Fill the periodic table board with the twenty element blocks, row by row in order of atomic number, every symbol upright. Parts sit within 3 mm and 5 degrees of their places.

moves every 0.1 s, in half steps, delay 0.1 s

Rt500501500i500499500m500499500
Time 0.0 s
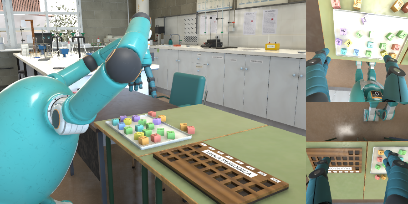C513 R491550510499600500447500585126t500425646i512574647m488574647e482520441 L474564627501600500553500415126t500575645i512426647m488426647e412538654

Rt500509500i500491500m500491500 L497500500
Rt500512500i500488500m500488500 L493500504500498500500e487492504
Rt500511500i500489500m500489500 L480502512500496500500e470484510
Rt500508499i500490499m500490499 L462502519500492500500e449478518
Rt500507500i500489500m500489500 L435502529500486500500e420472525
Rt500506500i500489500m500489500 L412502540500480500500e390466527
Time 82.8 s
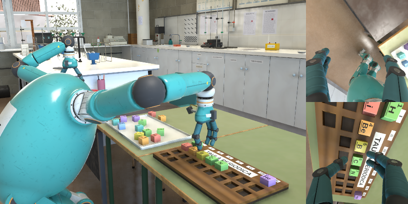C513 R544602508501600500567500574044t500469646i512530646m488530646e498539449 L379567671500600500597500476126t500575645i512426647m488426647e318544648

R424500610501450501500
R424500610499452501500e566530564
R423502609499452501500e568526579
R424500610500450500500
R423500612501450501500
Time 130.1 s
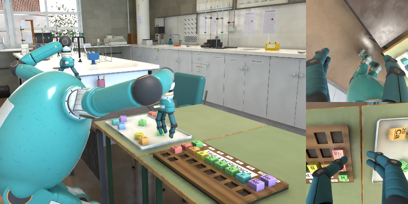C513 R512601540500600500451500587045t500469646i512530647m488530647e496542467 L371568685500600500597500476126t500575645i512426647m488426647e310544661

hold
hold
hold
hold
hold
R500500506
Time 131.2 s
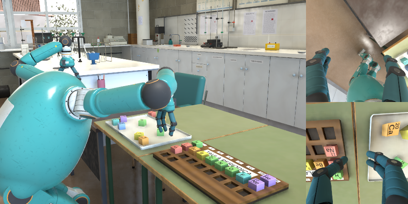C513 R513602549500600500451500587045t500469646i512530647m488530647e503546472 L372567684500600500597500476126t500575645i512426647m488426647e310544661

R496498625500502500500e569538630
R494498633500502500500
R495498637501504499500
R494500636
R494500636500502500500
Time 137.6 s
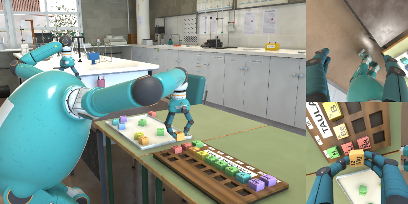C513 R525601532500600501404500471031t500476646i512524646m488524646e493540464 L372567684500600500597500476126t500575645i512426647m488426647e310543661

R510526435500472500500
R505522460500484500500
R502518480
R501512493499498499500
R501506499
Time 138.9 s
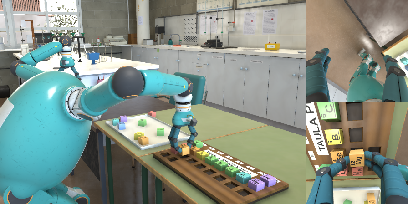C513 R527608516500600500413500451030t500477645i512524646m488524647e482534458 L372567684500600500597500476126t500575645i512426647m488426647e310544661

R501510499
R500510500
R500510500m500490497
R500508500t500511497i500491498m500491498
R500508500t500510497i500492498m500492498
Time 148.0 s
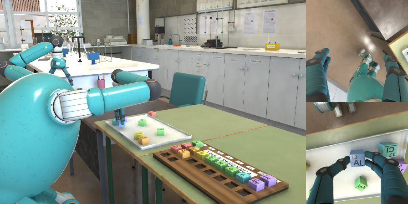C513 R456610616500600500464500593031t500477645i512524646m488524647e497558554 L362567672500600500597500475126t500575645i512426647m488426647e301544649

R504458493500502500500
R514464480500512500500
R525466466500526500500
R540480441500546500500
R555490423500564500500
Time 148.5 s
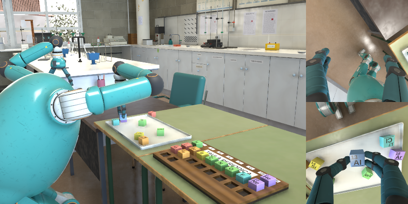C513 R460600610500600500478500597031t500477645i512524646m488524647e499552550 L362567672500600500597500476126t500575645i512426647m488426647e301544649

R568496407500574500500
R573498398500578500500e540488375
R575500394499580501500
R576500393499582501500
R576500393500582500500
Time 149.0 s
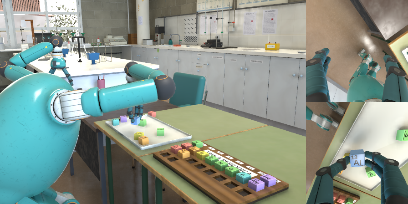C513 R478600584500600500547500588031t500477645i512524646m488524647e509550520 L362567672500600500597500475126t500575645i512426647m488426647e301544649

R576500393500582500500
R575500394500582500500
R575500394500580500500e465480372
R575500394500580500500
R575500394500580500500
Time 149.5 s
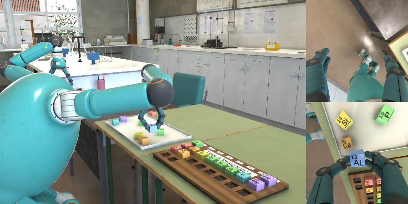C513 R499600555500600500595500531031t500477645i512524646m488524647e506547483 L362567672500600500597500475126t500575645i512426647m488426647e301544649

R576500393499582501500
R576500393500582500500
R575502394500580500500
R575504394500580500500
R570512401500578500500
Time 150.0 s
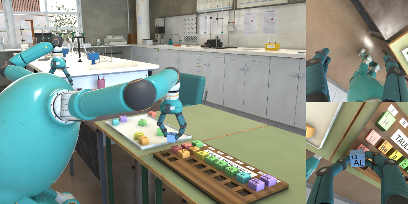C513 R519600525500600500590501456031t500477645i512524646m488524647e491543458 L362567672500600500597500475126t500575645i512426647m488426647e301544649

R565518410500576500500
R553524428500562500500
R539526446499546499500
R523522467499528499500
R512518484499512499500
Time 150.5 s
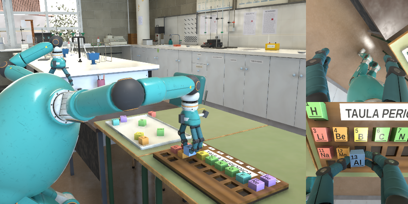C513 R533606505500600500552500414031t500477645i512524646m488524647e483541451 L362567672500600500597500476126t500575645i512426647m488426647e301544649

R504512496
R500506500
R499502501500500500500
hold
hold
hold
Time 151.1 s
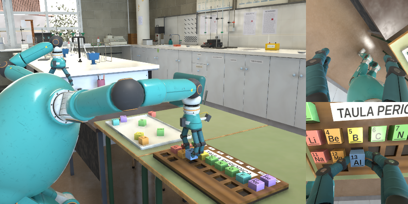C513 R534608504500600500549500413031t500477645i512524646m488524647e483541450 L362567672500600500597500475126t500575645i512426647m488426647e301544649

hold
R501500501t500507498i500494499m500493498
R500504503t500512496i500490497m500490497
R500508503t500513496m500489497
R500510500
R500510500
R500510500
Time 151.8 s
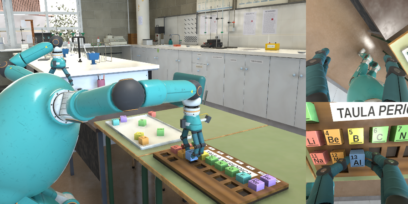C513 R534609505500600500549500413029t500477645i512523646m488523646e483541451 L362567672500600500597500475126t500575645i512426647m488426647e301544649

R500508500
R500508500
R500508500t500511497i500492498m500491498
R500508500t500510497m500492498
R500506500t500509497i500493498
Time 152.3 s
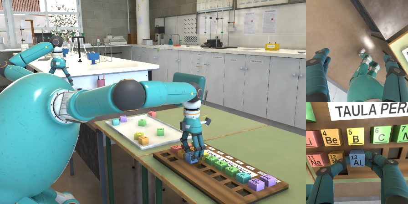C513 R534612505500600500549500413029t500477645i512523646m488524646e483542451 L362567672500600500597500475126t500575645i512426647m488426647e301544649

Rt500508498i500494499m500493499
hold
Ri500495499m500494498
Rt500507498m500494498
Rt500503499i500497499m500497499
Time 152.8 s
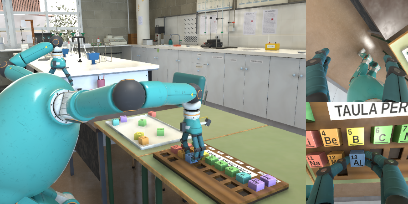C513 R534612505500600500549500413030t500477646i512524646m488524647e483542451 L362567672500600500597500475126t500575645i512426647m488426647e301544649

Rt500500499i500499500m500500501
Rt500499500i500502500m500502500
Rt500497500i500503500m500503500
hold
hold
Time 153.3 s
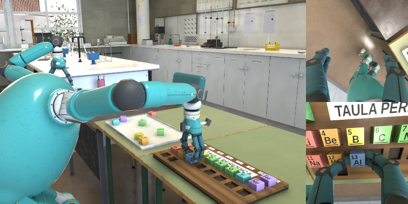C513 R534612504500600500549500413034t500476645i512526647m488526647e483542451 L362567672500600500597500475126t500575645i512426647m488426647e301544649

hold
R500500500t500497501i500499500
R500496500
R500490500
R500480500t500497500
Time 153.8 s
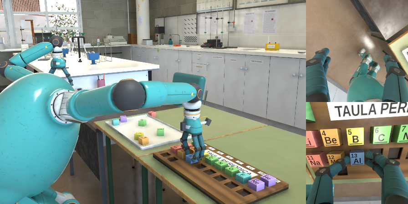C513 R534612504500600500549500413036t500474646i512526646m488527647e483542451 L362567672500600500597500475126t500575645i512426647m488426647e301544649

R499470501t500499500
R492466509500494500500t500495500i500504500m500504500
R482466522500484500500t500496500
R468470542500464500500i500504500m500503500
R453480563500442500500
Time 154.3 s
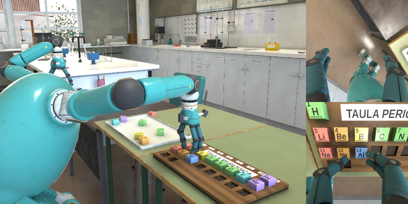C513 R531603508500600500557500418044t500469646i512529647m488530647e483541451 L362567672500600500597500475126t500575645i512426647m488426647e301544649

R439490583500426500500
R429496596499416499500
R424500602499412499500e546512547
R421500605499410501500e552510559
R420500606499410501500e558514578
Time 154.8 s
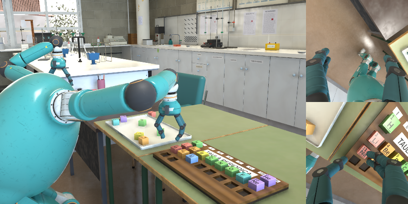C513 R513601532501600500597499477045t500468646i512530647m488531647e491544459 L362567672500600500597500475126t500575645i512426647m488426647e301544649

R420502606499410501500e560520591
R421506605500410500500e554518602
R423510606501412501500
R427516599500414500500
R434518589500418500500
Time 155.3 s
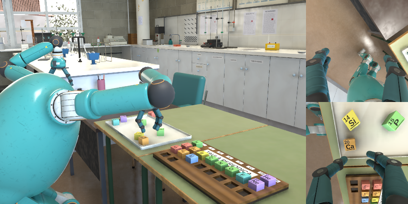C513 R492603561500600500582500558045t500468646i512530647m488531647e506548485 L362567672500600500597500475126t500575645i512426647m488426647e301544649

R445516572500432500500
R461514552501452501500
R478510531501470501500
R490506513
R497502503500498500500
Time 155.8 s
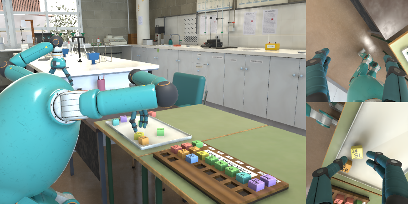C513 R481607575500600500545500589045t500468646i512530647m488531647e511553507 L362567672500600500597500475126t500575645i512426647m488426647e301544649

R499500501500500500500
hold
hold
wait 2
R500510500500498500500
R500520500
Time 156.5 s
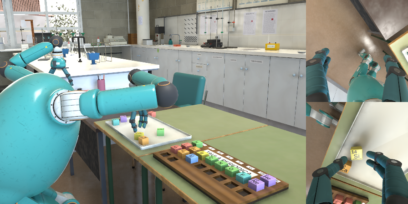C513 R481607576500600500545500589045t500468646i512530647m488531647e511554508 L362567672500600500597500475126t500575645i512426647m488426647e301544649

R500528500e501506496
R500532500t500504500i500497500m500496500
R501528499t500504499m500497499
R500520500t500504500i500497500m500497500
R500510500t500506500i500495500m500495500
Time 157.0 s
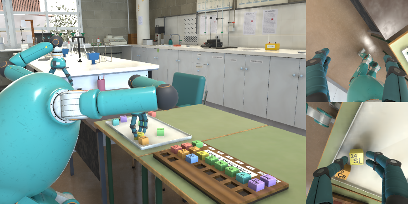C513 R481614576500600500544500590041t500471646i512529647m488528647e511556507 L362567672500600500597500475126t500575645i512426647m488426647e301544649

Ri500495500
Rt500505500i500495500m500495500
Rt500501500i500499500m500499500
Rt500504498i500498499m500497499
Rt500505498
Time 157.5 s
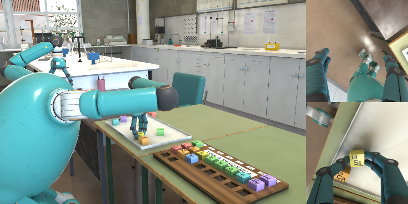C513 R481615576500600500544500590032t500475646i512524647m488524647e511557507 L362567672500600500597500475126t500575645i512426647m488426647e301544649

Rt500506498i500496499m500496499
Rt500505499
R500498500
R500494500
R500488500
R500482500
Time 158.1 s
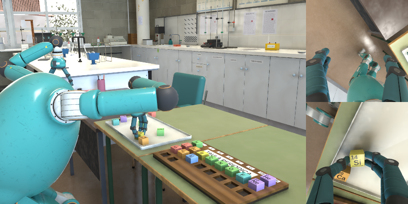C513 R481614576500600500544500590031t500477645i512524646m488524647e511556507 L362567672500600500597500475126t500575645i512426647m488426647e301544649

R500474500
R500466500
R501462499
R504460493500502500500
R514462480500512500500
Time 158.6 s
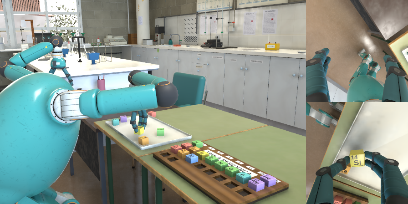C513 R481607575500600500544500590031t500477645i512524646m488524647e511553507 L362567672500600500597500475126t500575645i512426647m488426647e301544649

R526468461500528500500
R546480436500548500500
R562490416501566501500
R573496398500578503500
R580498388499582501500
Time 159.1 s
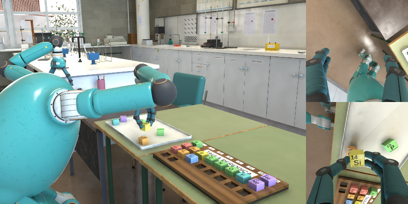C513 R490600562500600501572499570031t500477645i512524646m488524647e508548490 L362567672500600500597500475126t500575645i512426647m488426647e301544649

R583500385500584500500
R583500385500586500500
R583500385500586500500
R584500387500584500500
R584502387500584500500
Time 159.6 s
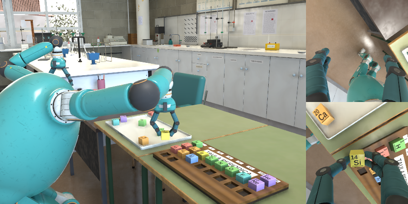C513 R512600532500600501600500498031t500477645i512524646m488524647e492544459 L362567672500600500597500475126t500575645i512426647m488426647e301544649

R582504387500584500500
R579512393499582499500
R573520401499578499500
R559524421500566500500
R543526441500550500500
